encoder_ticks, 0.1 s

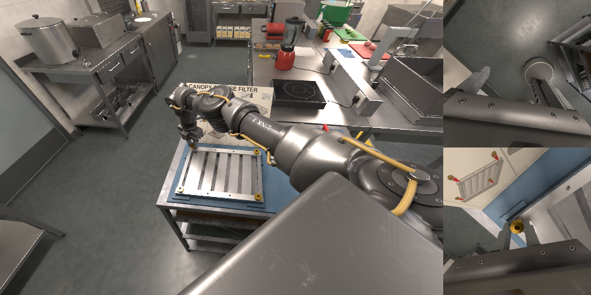R joints 80 6 -114 23 -70 18 -2, 674 -265 66, 0 0 -100, -92 -40 0, 27. L joints -28 125 23 116 -67 23 136, 418 475 325, 0 0 -100, 0 -100 0, 110. Torso joints 905. Base. Head -35 48. Camera 115 -46 699, 55 -38 -74, -57 -82 0
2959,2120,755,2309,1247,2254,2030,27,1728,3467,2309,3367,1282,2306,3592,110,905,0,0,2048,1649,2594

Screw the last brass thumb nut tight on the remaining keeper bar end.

2956,2117,764,2300,1242,2247,2352,0,1729,3467,2309,3367,1282,2306,3591,110,905,0,0,2048,1650,2594
